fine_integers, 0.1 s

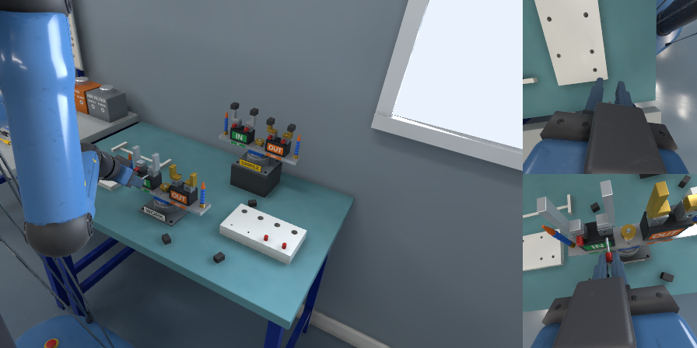R 358 -93 135, 70 0 -72, 0 -100 0, 11. L 400 304 103, -10 -32 -94, -96 29 0, 25. Base. Camera -278 -787 779, 76 34 -55, 46 -88 10
35784,-9296,13516,-29089,-62,-11776,1147,40027,30446,10278,16918,-22894,2942,2547,0,0,0

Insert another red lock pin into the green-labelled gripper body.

35986,-9310,13583,-29048,-26,-11924,39,39976,30426,10308,16919,-22898,2943,2547,-6,7,2
